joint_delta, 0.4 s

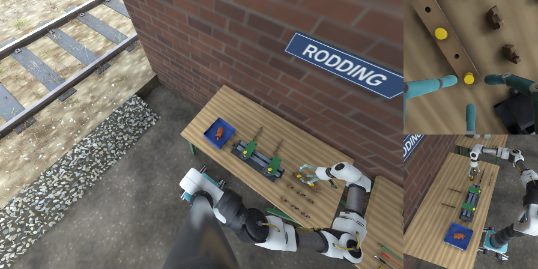R joints 66 67 -73 67 -93 83 58, 532 -512 98, -3 5 -100, -50 86 6, 50, tips 0 -32 200, 28 16 199, -27 16 199. Torso joints 470. Base. Camera 22 22 1120, 29 23 -93, 61 -79 -1

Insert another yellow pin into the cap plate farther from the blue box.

R486493497488501482494495t500504499i495497499m505497499 B500500500
